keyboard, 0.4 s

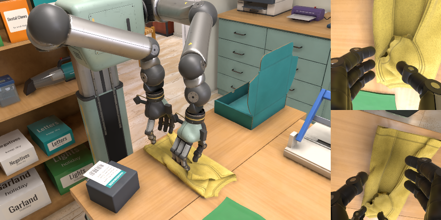R -63 608 829, 1 100 0, 52 -1 85, 59, tips 0 -38 145, 23 38 147, 0 38 146, -23 38 147. L 34 633 712, -14 98 -11, 80 17 58, 33, tips 0 26 145, 23 -25 147, 0 -25 147, -23 -25 147. Base. Camera 706, -4 52 85, 100 7 0

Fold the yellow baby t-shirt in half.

R> a2 r5 s39 i1 q11 l2 x10 thumb 0 7 -1 index 0 -5 0 middle 0 -5 0 ring 0 -4 0 L> d34 r7 w14 k1 e12 l2
